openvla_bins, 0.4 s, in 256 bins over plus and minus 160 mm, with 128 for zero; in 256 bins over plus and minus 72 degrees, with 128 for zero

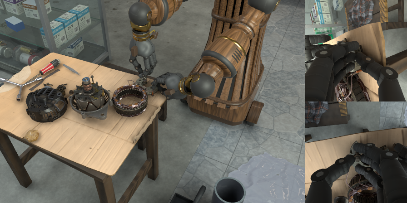R -37 -117 1138, 2 74 68, 87 32 -38, 8, tips 0 -11 144, 23 4 145, 0 15 146, -23 3 145. L 29 -55 1115, -54 -2 84, 36 90 25, 0, tips 0 7 144, 23 -4 146, 0 -8 147, -23 -8 147. Camera 1242, -2 -73 -68

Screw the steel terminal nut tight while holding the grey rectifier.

129 127 128 130 184 180 0 128 128 128 128 128 128 128 128 128 128 128 128 128 128 128 128 128 128 0 128 127 127 128 128 128 128 129 127 128 128 128
